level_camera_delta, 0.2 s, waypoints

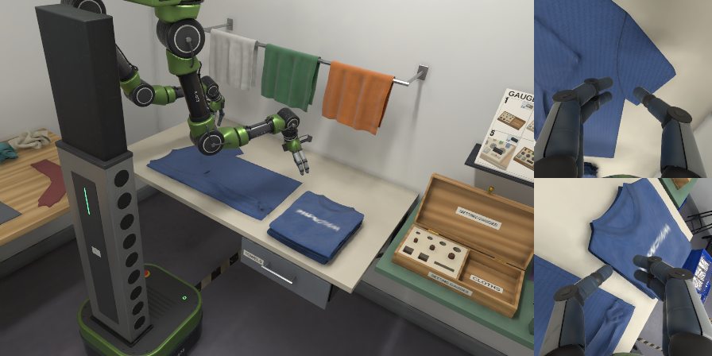R 224 874 1465, 43 83 -36, 12 -44 -89, 28, tips 0 -23 146, 12 22 147, -12 22 147. L -186 900 1899, -1 100 0, 49 1 87, 28, tips 0 23 146, 12 -22 146, -12 -22 147. Base. Camera 1854, 4 53 84, 100 -8 0

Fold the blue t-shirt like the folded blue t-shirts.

R489505512514521505500t500500500i500500500m500500500 L503495505500500500499t500501499i500499500m500499500
